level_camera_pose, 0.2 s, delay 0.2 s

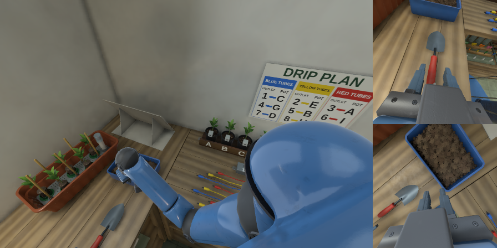R -244 674 367, -19 96 21, 74 0 68, 24. L -396 765 100, 28 62 73, 94 0 -35, 44. Base. Camera 847, 0 68 73, 100 0 0
R439668342481596521574500568024 L401691275528562573594500465044 B500500500

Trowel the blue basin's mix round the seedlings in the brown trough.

R443670344489596524590499544024
